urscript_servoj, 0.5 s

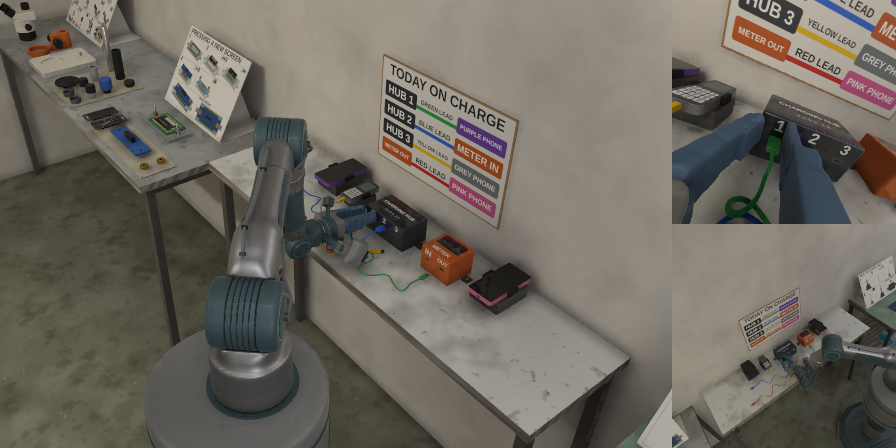R joints -62 68 97 -129 74 -17, 514 524 909, 96 23 -12, 25 -96 11, 26. Torso joints 255. Base. Camera -171 -862 2024, 31 74 -59, 92 -38 1
servoj([-1.0854, 1.1916, 1.6969, -2.2541, 1.2854, -0.3007])
rq_move(181)
set_torso([0.255])
set_base([0.000, 0.000, 0.0000])

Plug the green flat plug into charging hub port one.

servoj([-1.1008, 1.1466, 1.7496, -2.2376, 1.3031, -0.2944])
rq_move(175)
set_base([0.000, 0.000, 0.0001])
